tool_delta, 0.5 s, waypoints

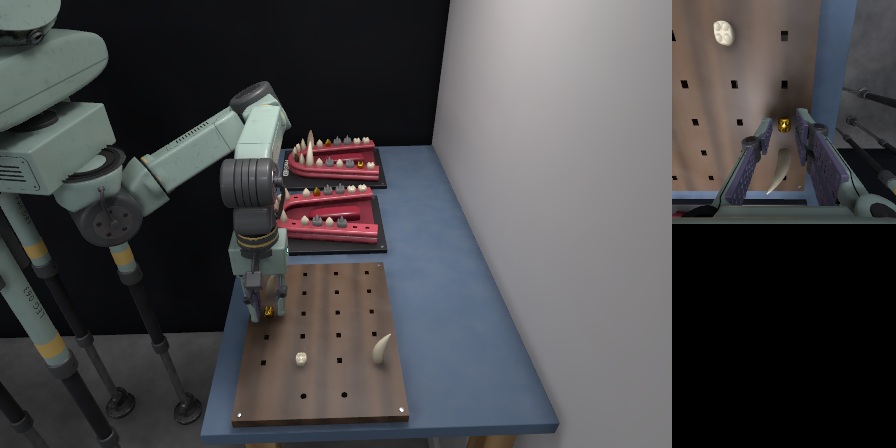R -124 560 524, 0 100 0, -100 0 -3, 30. Camera 584, -1 59 80, 100 1 0

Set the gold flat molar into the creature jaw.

R500500505500500499470
